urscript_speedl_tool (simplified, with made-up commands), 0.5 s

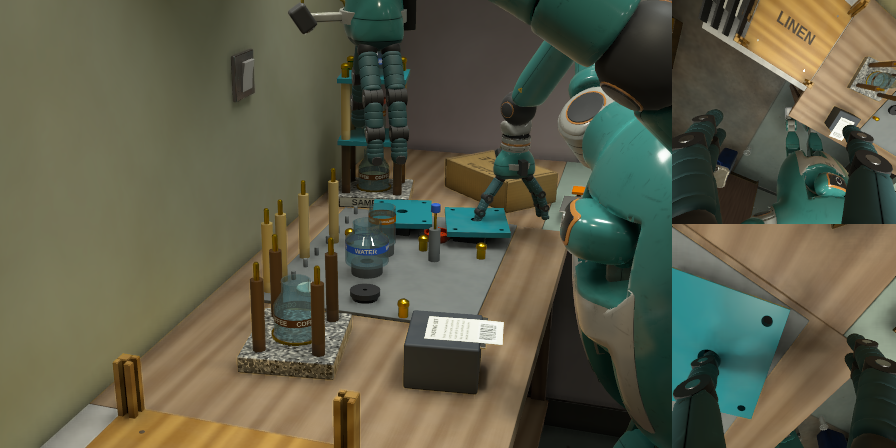R 366 662 1850, -1 100 0, 95 1 30, 126, tips 0 -78 144, 12 76 146, -12 77 145. L 35 234 919, 0 100 0, -16 0 99, 126, tips 0 75 145, 12 -74 147, -12 -74 147. Base. Camera 703, 0 34 94, 100 1 0

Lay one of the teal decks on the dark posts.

right: speedl(in_tool([0.002, -0.023, -0.048, 0.00, -0.01, 0.20]), a=5)
right: rq_move(0)
right: set_thumb([0.000, 0.000, 0.000])
right: set_index([0.000, 0.000, 0.000])
right: set_middle([0.000, 0.000, 0.000])
left: speedl(in_tool([0.000, 0.000, 0.000, 0.00, 0.00, 0.00]), a=5)
left: rq_move(0)
left: set_thumb([0.000, 0.000, 0.000])
left: set_index([0.000, 0.000, 0.000])
left: set_middle([0.000, 0.000, 0.000])
set_base([0.000, 0.000, 0.000])
